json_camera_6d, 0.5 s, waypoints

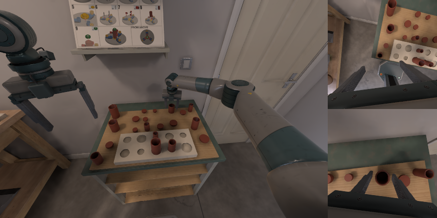R 60 -15 857, 4 60 80, 99 10 -12, 71. L -323 40 390, 0 77 64, 90 -28 34, 128. Base. Camera 594, 0 -77 -64
{"right": {"position": [0.060, -0.015, 0.857], "rotation": [0.153, -0.794, 0.588, 0.987, 0.100, -0.123], "gripper": 0.071}, "left": {"position": [-0.323, 0.040, 0.390], "rotation": [-0.440, -0.574, 0.691, 0.898, -0.281, 0.339], "gripper": 0.128}, "base": [0.000, 0.000, 0.000]}

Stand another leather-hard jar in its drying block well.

{"right": {"position": [0.061, -0.014, 0.857], "rotation": [0.155, -0.793, 0.590, 0.987, 0.105, -0.118], "gripper": 0.046}, "left": {"position": [-0.323, 0.040, 0.390], "rotation": [-0.440, -0.574, 0.691, 0.898, -0.280, 0.339], "gripper": 0.128}, "base": [0.000, 0.000, 0.000]}
